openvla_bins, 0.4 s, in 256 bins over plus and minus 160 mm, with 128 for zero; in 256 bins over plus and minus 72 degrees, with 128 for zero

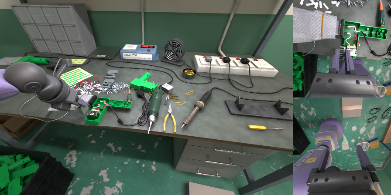R 257 51 132, 0 75 67, 99 9 -11, 68. L -228 19 419, 10 34 94, 99 9 -13, 13. Camera 376, 0 -74 -67

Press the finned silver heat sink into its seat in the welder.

128 128 128 128 128 128 255 128 141 141 128 128 128 0
